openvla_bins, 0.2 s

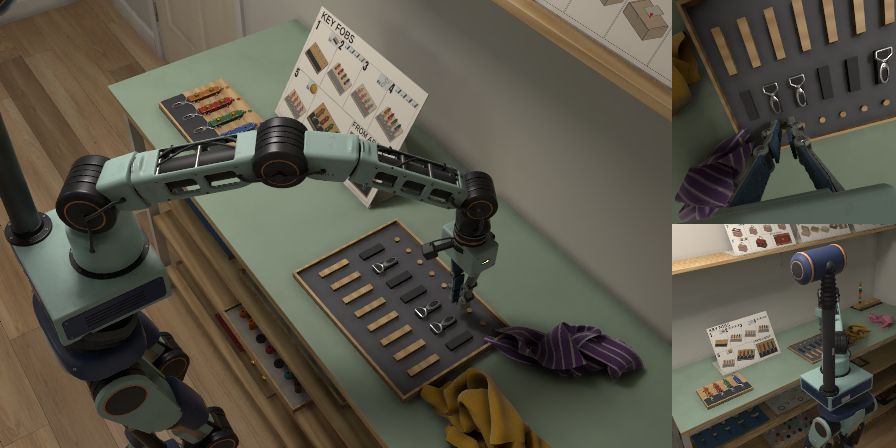R 247 145 1659, 0 69 72, -55 -60 58, 12. Base. Camera 2211, 0 -69 -72

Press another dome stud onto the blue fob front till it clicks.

106 108 145 128 128 128 13 128 128 128
